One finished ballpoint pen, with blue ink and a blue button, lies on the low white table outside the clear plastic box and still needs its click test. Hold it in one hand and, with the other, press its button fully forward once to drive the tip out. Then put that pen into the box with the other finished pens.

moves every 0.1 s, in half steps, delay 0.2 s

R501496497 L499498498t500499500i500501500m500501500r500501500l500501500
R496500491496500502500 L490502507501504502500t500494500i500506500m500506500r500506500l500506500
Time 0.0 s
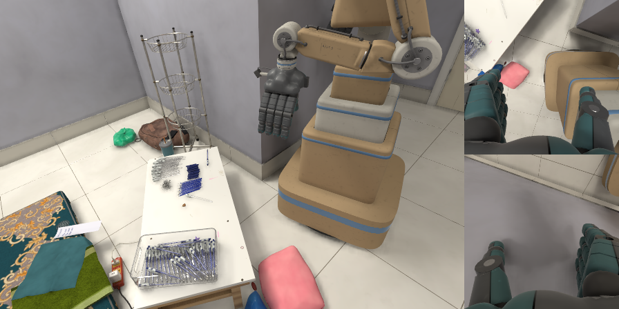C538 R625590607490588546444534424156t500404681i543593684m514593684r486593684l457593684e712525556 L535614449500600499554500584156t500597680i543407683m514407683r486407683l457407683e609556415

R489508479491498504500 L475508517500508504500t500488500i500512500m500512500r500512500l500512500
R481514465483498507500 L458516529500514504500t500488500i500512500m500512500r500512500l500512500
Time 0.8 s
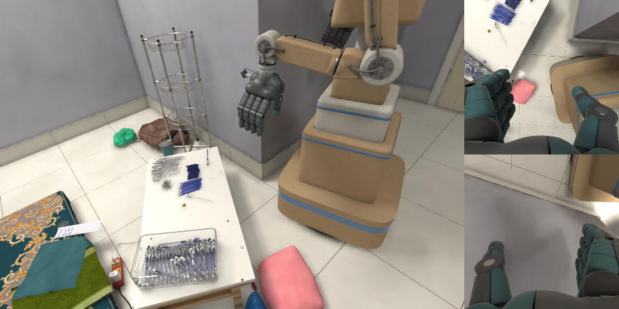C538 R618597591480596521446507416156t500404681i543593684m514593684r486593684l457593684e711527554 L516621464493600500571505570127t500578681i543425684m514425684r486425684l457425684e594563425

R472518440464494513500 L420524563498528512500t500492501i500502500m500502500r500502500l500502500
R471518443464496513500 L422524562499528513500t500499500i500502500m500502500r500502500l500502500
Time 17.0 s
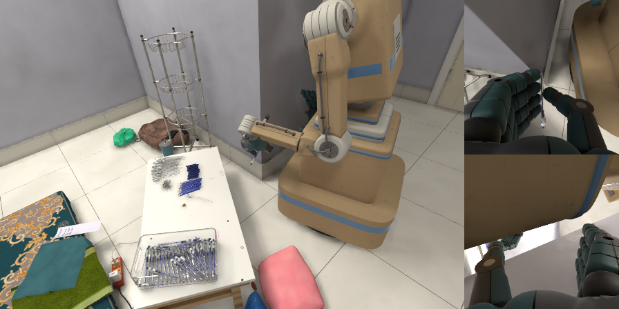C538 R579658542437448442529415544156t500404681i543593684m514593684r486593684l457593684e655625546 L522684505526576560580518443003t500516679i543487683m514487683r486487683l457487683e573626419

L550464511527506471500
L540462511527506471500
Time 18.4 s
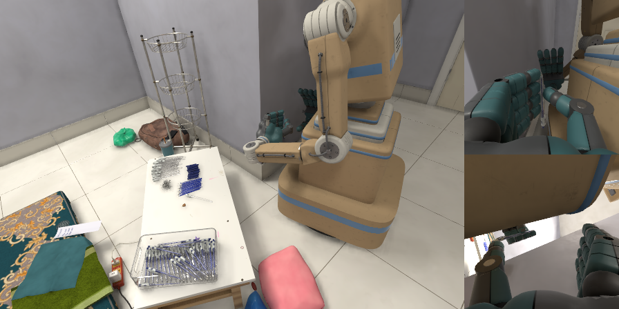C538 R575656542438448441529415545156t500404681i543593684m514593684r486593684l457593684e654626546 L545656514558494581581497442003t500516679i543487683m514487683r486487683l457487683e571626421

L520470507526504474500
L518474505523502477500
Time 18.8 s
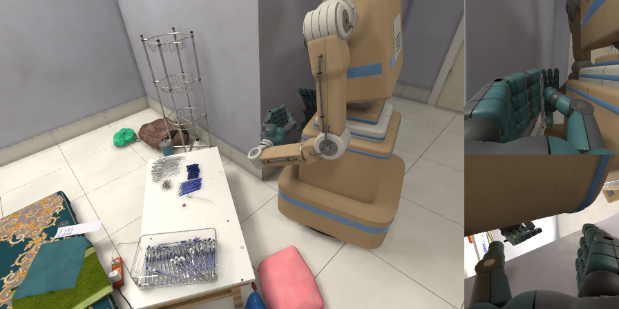C538 R575656542440447440530416545156t500404681i543593684m514593684r486593684l457593684e653626546 L550648515555464576579492439003t500516679i543487683m514487683r486487683l457487683e573628430

L510488502509502492500
R500496500 L505492502507502495500
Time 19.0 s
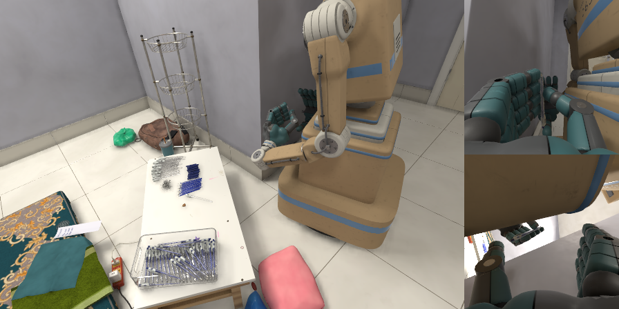C538 R575656542441447440530416545156t500404681i543593684m514593684r486593684l457593684e652626547 L551646516552456573578491438003t500516679i543487683m514487683r486487683l457487683e574628432

hold
hold
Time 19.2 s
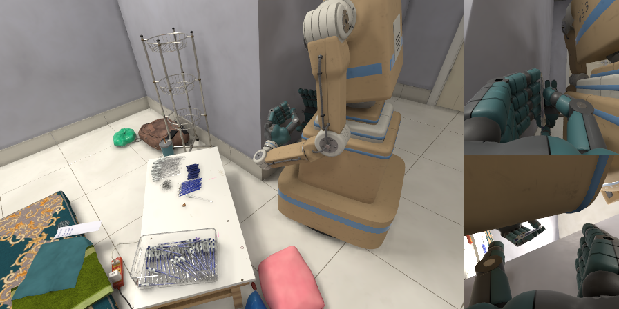C538 R575656542441447440530416545156t500404681i543593684m514593684r486593684l457593684e652626547 L552645516551452571578491438003t500516679i543487683m514487683r486487683l457487683e575628433

L501498497
hold
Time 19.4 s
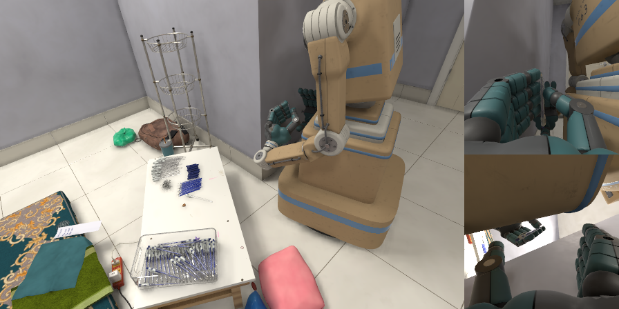C538 R575656542441447440530416545156t500404681i543593684m514593684r486593684l457593684e653626547 L552645516551451570577491437003t500516679i543487683m514487683r486487683l457487683e574628434

hold
R492478497
R483460496 Lt500490497
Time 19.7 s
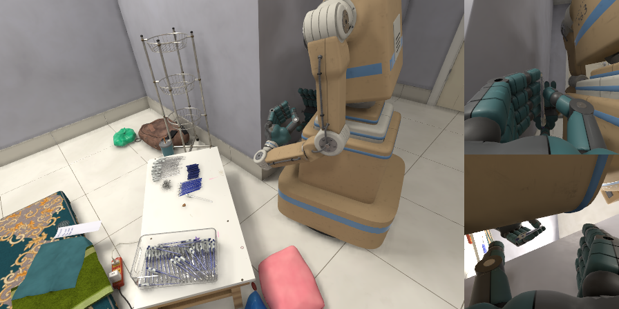C538 R575656542441447440530416545156t500404681i543593684m514593684r486593684l457593684e653626547 L552645516552451570577491437003t500516679i543487683m514487683r486487683l457487683e574628434

R484458494
R489468494
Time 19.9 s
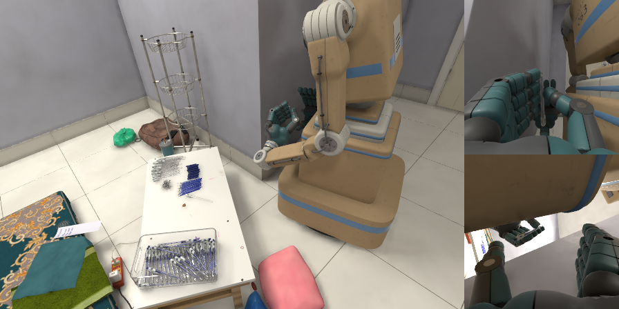C538 R573652541441447439529416545156t500404681i543593684m514593684r486593684l457593684e655625545 L552645516552451570577491437003t500516679i543487683m514487683r486487683l457487683e574628434

R491476495498502501500
R493482494
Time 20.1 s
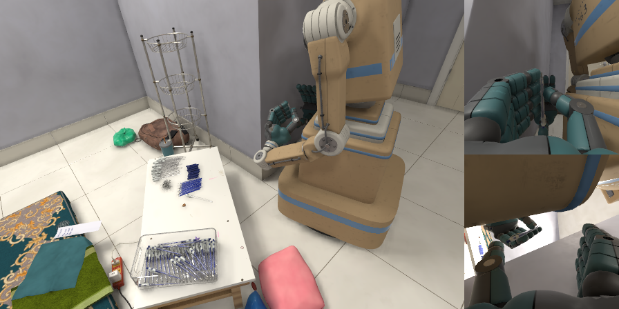C538 R572649541441447439529416545156t500404681i543593684m514593684r486593684l457593684e656625544 L552645516552451570577491437003t500517679i543488683m514488683r486488683l457488683e574628434

R493482494
R493482494
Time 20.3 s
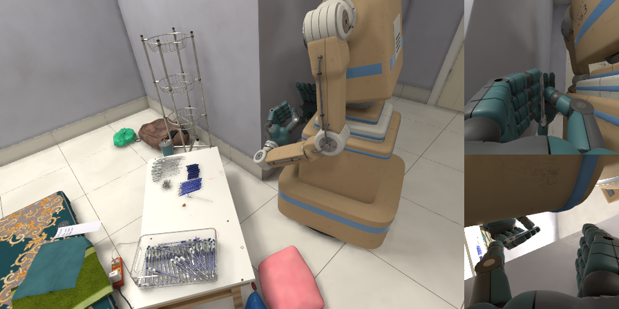C538 R571647540440447440529416545156t500403680i543593684m514593684r486593684l457593684e657624542 L552645516552451570577491437003t500517679i543488683m514488683r486488683l457488683e574628434

hold
Rt500503501
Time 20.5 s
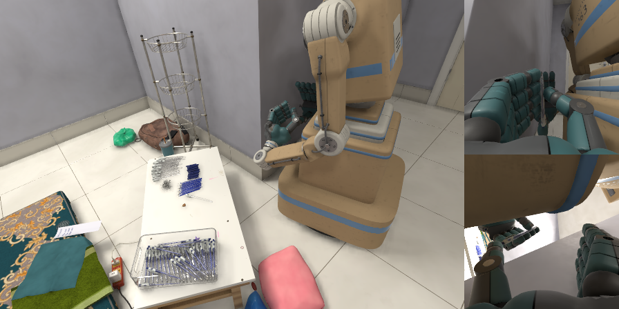C538 R571646540440447440529416545156t500402679i543593684m514593684r486593684l457593684e658624541 L552645516552451570577491437003t500517679i543488683m514488683r486488683l457488683e574628434

R503502501
R506512504t500504502
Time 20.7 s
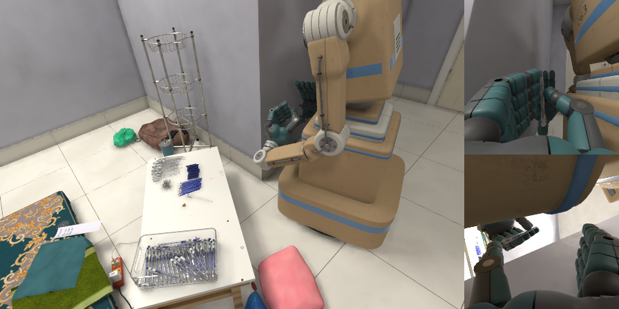C538 R571646540440447440529415545156t500401679i543593684m514593684r486593684l457593684e658624541 L552645516552451570577491437003t500517679i543488683m514488683r486488683l457488683e574628434

R509520507t500504502
R512524508
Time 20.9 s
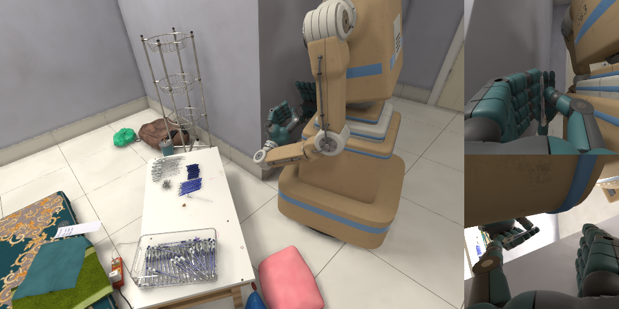C538 R571647540440447440529416545156t500402679i543593684m514593684r486593684l457593684e658624541 L552645516552451570577491437003t500517679i543488683m514488683r486488683l457488683e574628434

R513524510t500501501
R510520509t500499500
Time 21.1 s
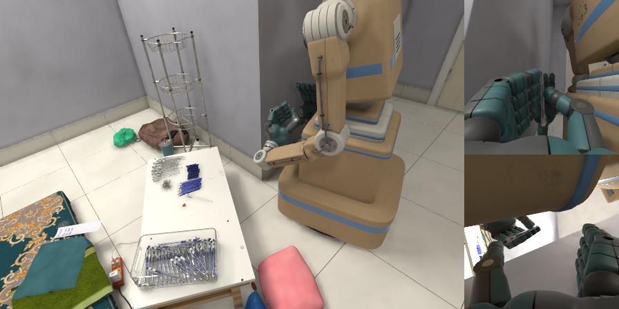C538 R573650541440446440530416545156t500404680i543593684m514593684r486593684l457593684e656625544 L552645516552451571577491437003t500517679i543488683m514488683r486488683l457488683e574628434

R506510504
hold
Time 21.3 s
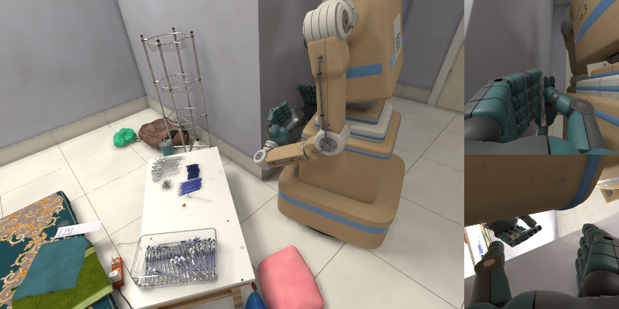C538 R573652542440446441530416546156t500404681i543593684m514593684r486593684l457593684e655625545 L552645516552451571577491437003t500517679i543488683m514488683r486488683l457488683e574628434

hold
R502498499 L489502485498502505500
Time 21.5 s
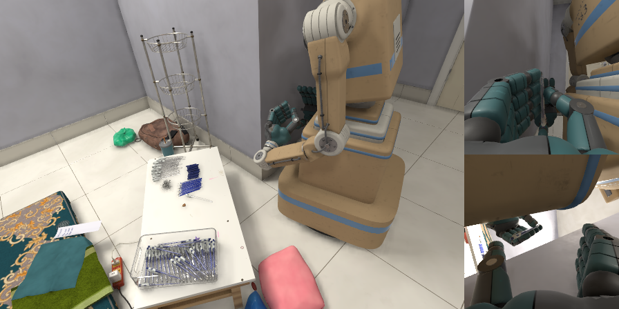C538 R574653543440446440530416546156t500403680i543593684m514593684r486593684l457593684e654626546 L552645516552451570577491437003t500517679i543488683m514488683r486488683l457488683e574628434

L478506468494502511500
L464512452493504518500
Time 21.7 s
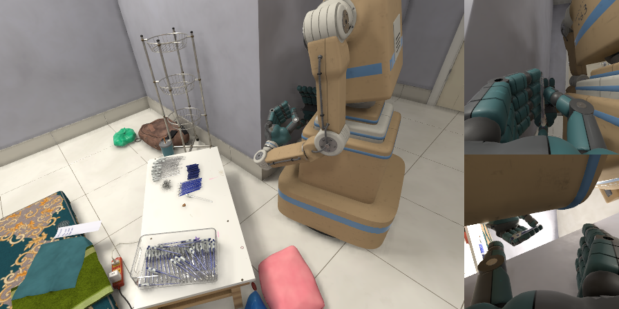C538 R574653543440446440530416546156t500403680i543593684m514593684r486593684l457593684e654626546 L552645515553452570577492437003t500517679i543488683m514488683r486488683l457488683e573628433

L458514442491506524500
L448516431488508529500
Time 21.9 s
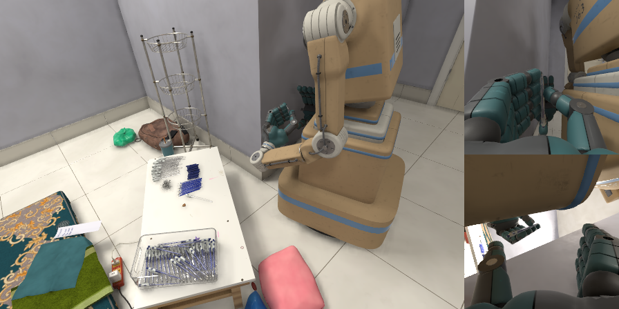C538 R574653543440446440530416545156t500403680i543593684m514593684r486593684l457593684e654626546 L548647510557458571577495436003t500517679i543488683m514488683r486488683l457488683e569628428

L441516423487508532500
L438516422486508532500
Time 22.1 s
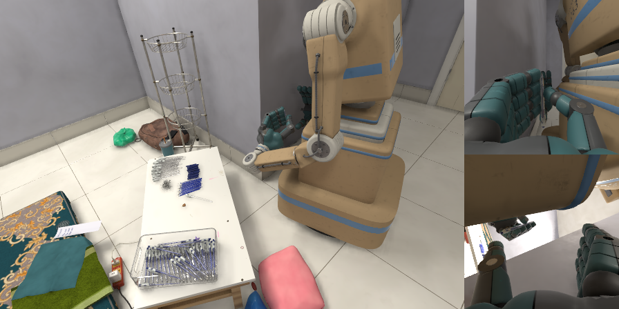C538 R574653543440446440530416545156t500403680i543593684m514593684r486593684l457593684e654626546 L544649504561465571576499435003t500517679i543488683m514488683r486488683l457488683e566628425

L441516423485508530500
L443514422486508532500
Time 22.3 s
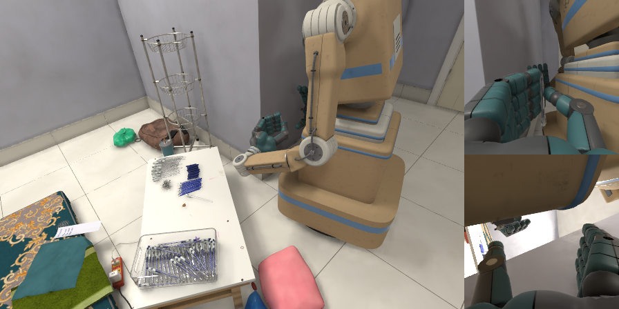C538 R574653543440446440530416545156t500403680i543593684m514593684r486593684l457593684e654626546 L535652493568480571573506432003t500517679i543488683m514488683r486488683l457488683e554624413

L443514422486508532500
L440514421486508532500
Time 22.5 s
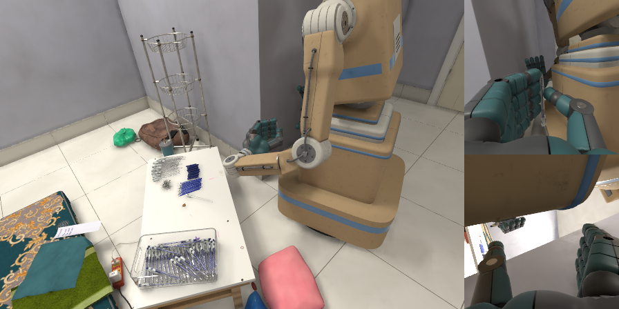C538 R574653542440446440530416545156t500403680i543593684m514593684r486593684l457593684e654626546 L529654485572493569570510429003t500517679i543488683m514488683r486488683l457488683e547621407

L442514420486508532500
L442512420484508533500
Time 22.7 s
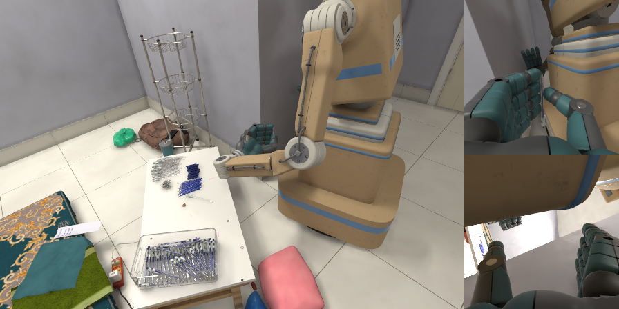C538 R574653542440446440530416545156t500403681i543593684m514593684r486593684l457593684e654626546 L522656476574506567566515426003t500517679i543488683m514488683r486488683l457488683e541616401

L442512420484510533500
L442510420484510533500
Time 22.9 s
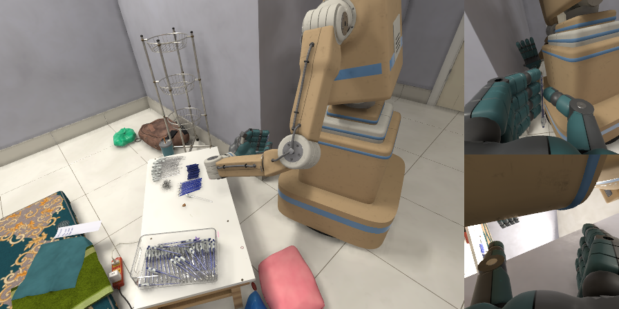C538 R574653542440446440530416545156t500403681i543593684m514593684r486593684l457593684e654626546 L516658467575519564561518423003t500517679i543488683m514488683r486488683l457488683e535611395

L441510419483508531500
L441508419483508531500i500510495
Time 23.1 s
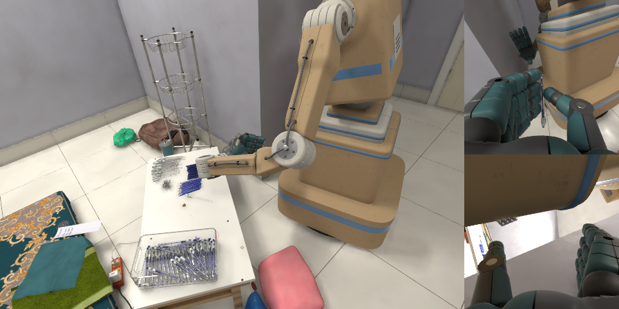C538 R574653542440446440530416545156t500403681i543593684m514593684r486593684l457593684e654626546 L511659460574528561557520421003t500517679i543488683m514488683r486488683l457488683e533608393

L438510418484508533500
L439508419484508533500
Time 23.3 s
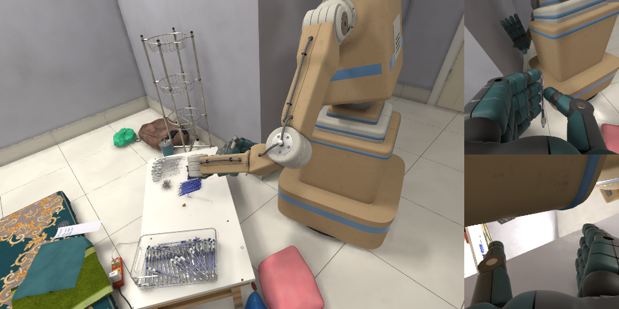C538 R574653542440446440530416545156t500403681i543593684m514593684r486593684l457593684e654626546 L502661449571544555551522417003t500517679i543488683m514488683r486488683l457488683e527599386

L441508419481508532500
L443508418481508532500
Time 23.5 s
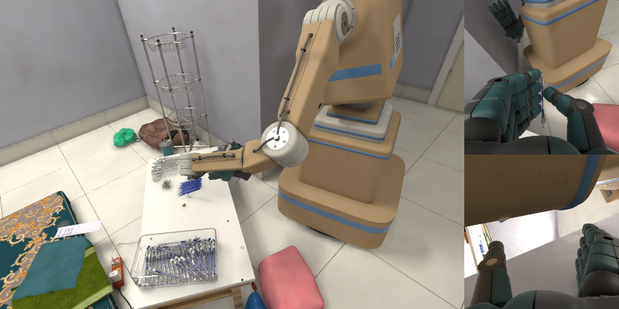C538 R574653542440446440530416545156t500403681i543593684m514593684r486593684l457593684e654626546 L495662440567555550546523414003t500517679i543488683m514488683r486488683l457488683e523593382

L442506420483508531500
L442506420483510531500
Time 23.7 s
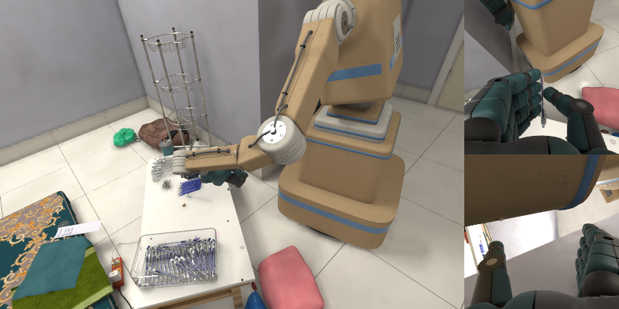C538 R574653542440446440530416545156t500403681i543593684m514593684r486593684l457593684e654626546 L488664430561566544540521411003t500517679i543488683m514488683r486488683l457488683e521588379

L443506418483510531500
L442508416484510533500
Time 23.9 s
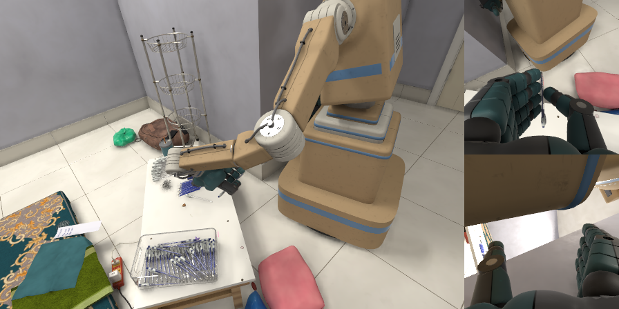C538 R574653542440446440530416545156t500403681i543593684m514593684r486593684l457593684e654626546 L482665421554575537535520408003t500517679i543488683m514488683r486488683l457488683e520582377

L439510419484510533500
L441514423483510531500
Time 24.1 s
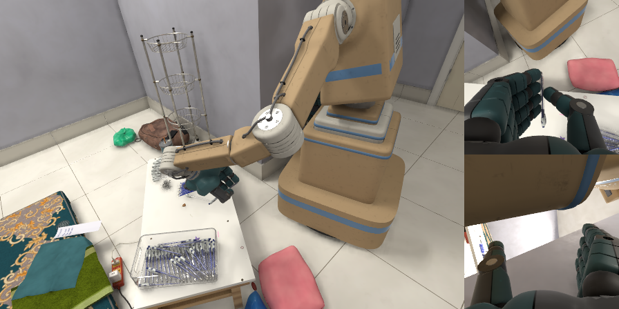C538 R574653542440446440530416545156t500403681i543593684m514593684r486593684l457593684e654626546 L475666412546583530529518406003t500517679i543488683m514488683r486488683l457488683e519578375

L439516424483510531500
L441518423483510531500
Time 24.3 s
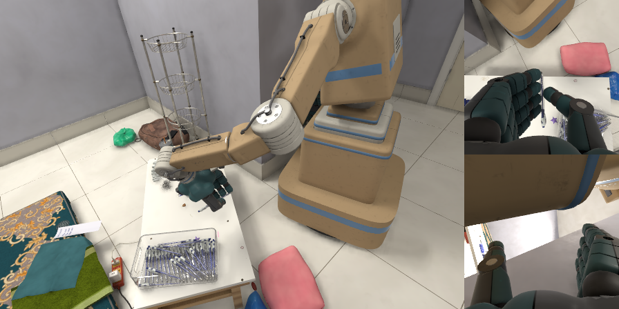C538 R574653542440446440530416545156t500403681i543593684m514593684r486593684l457593684e654626546 L468668403537590523523516404003t500517679i543488683m514488683r486488683l457488683e518575374

L441522423483510531500
L446524425485508530500
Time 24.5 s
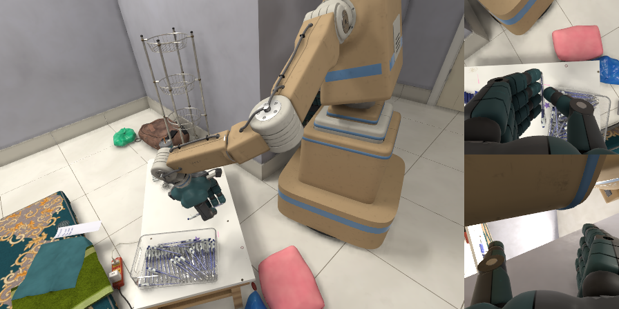C538 R574653542440446440530416545156t500403681i543593684m514593684r486593684l457593684e654626546 L461670394528595516518512402003t500517679i543488683m514488683r486488683l457488683e518573373

L452526429485508530500
L461524439487508525500
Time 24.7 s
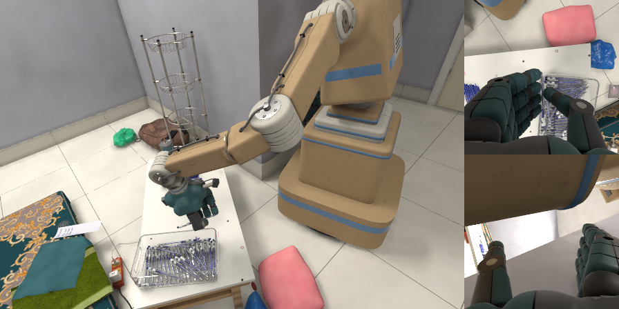C538 R574653542440446440530416545156t500403681i543593684m514593684r486593684l457593684e654626546 L455673386518598510513508401003t500517679i543488683m514488683r486488683l457488683e518573373

L470522450489506520500
L480518463491504515500
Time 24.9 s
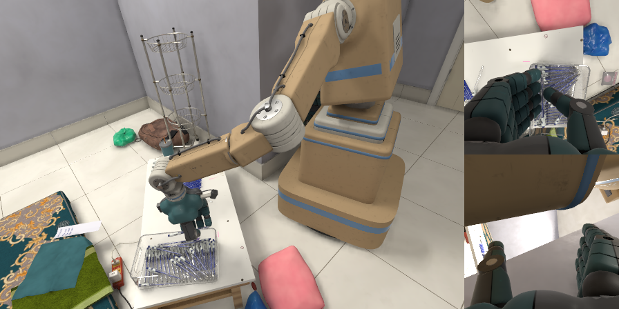C538 R574653542440446440530416545156t500403681i543593684m514593684r486593684l457593684e654626546 L450676378509599505509504401003t500517679i543488683m514488683r486488683l457488683e519574373

L490514476494502511500
L495506489
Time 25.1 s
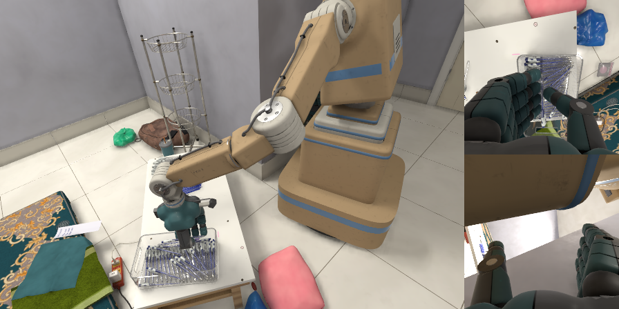C538 R574653542440446440530416545156t500403681i543593684m514593684r486593684l457593684e654626546 L447679374504600502507501400003t500517679i543488683m514488683r486488683l457488683e519575373

L501500497497500503500
hold
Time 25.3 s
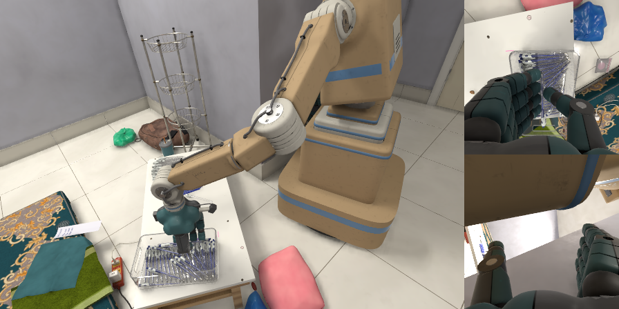C538 R574653542440446440530416545156t500403681i543593684m514593684r486593684l457593684e654626546 L446680372501600501507501400003t500517679i543488683m514488683r486488683l457488683e519575373

hold
hold
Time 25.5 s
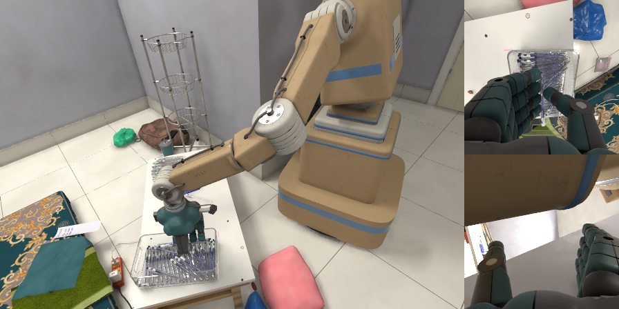C538 R574653542440446440530416545156t500403681i543593684m514593684r486593684l457593684e654626546 L446680372500600500507500400003t500517679i543488683m514488683r486488683l457488683e520575373

hold
hold
L503494503
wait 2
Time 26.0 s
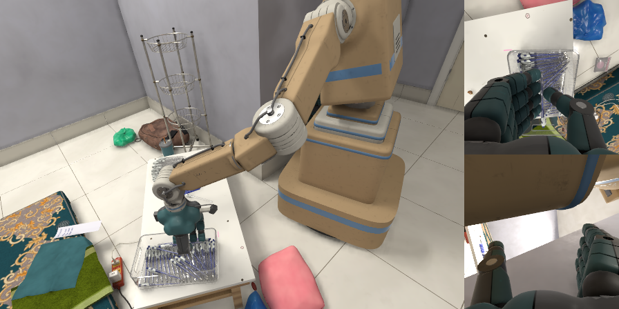C538 R574653542440446440530416545156t500403681i543593684m514593684r486593684l457593684e654626546 L446680372500600500507500400003t500517679i543488683m514488683r486488683l457488683e520575373

hold
L500514500
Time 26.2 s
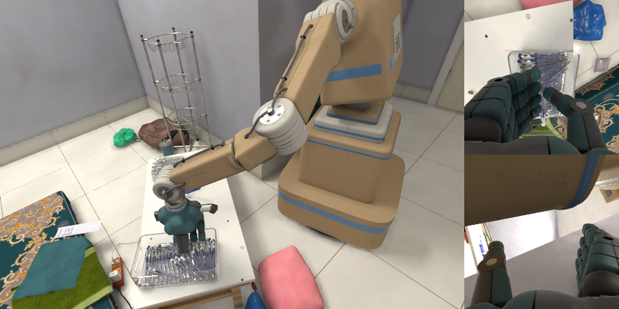C538 R574653542440446440530416545156t500403681i543593684m514593684r486593684l457593684e654626546 L446680372500600500507500400003t500517679i543488683m514488683r486488683l457488683e520575373

L500534500
L503550501
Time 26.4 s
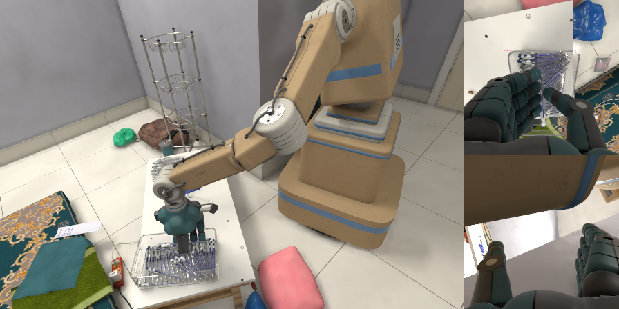C538 R574653542440446440530416545156t500403681i543593684m514593684r486593684l457593684e654626546 L446681372500600500507500400003t500517679i543488683m514488683r486488683l457488683e520577374

L502552499
L502548499
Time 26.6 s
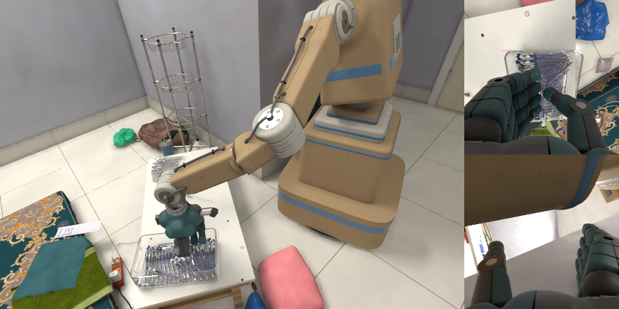C538 R574653542440446440530416545156t500403681i543593684m514593684r486593684l457593684e654626546 L446687372501600500507500400003t500517679i543488683m514488683r486488683l457488683e519582377

L501536502
L501524502
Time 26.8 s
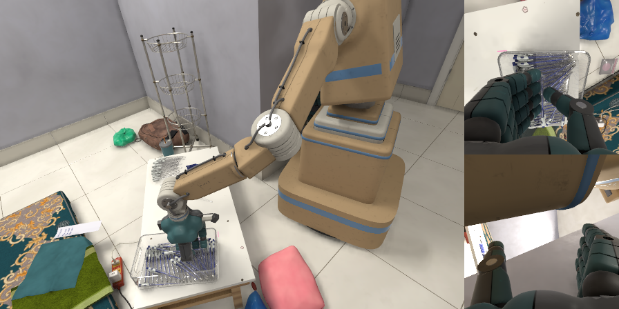C538 R574653542440446440530416545156t500403681i543593684m514593684r486593684l457593684e654626546 L446693372501600500507500400003t500517679i543488683m514488683r486488683l457488683e518587380

L502512499
L502502499
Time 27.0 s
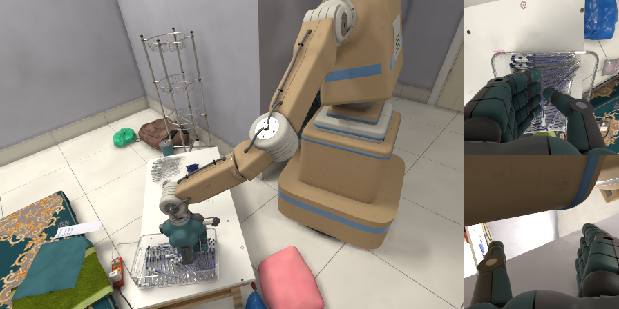C538 R574653542440446440530416545156t500403681i543593684m514593684r486593684l457593684e654626546 L446696373501600500507500400003t500517679i543488683m514488683r486488683l457488683e518589383

hold
hold
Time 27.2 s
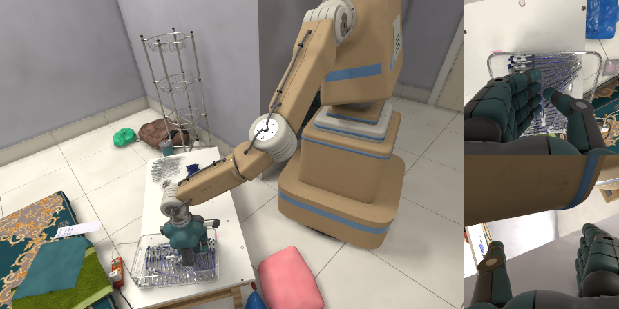C538 R574653542440446440530416545156t500403681i543593684m514593684r486593684l457593684e654626546 L446697372501600500507500400003t500517679i543488683m514488683r486488683l457488683e517590383

Lt500495499i500506498m500504499r500504499l500504499
Lt500501500i500501500m500501500r500501500l500501500
Li500499500m500499500r500499500l500499500
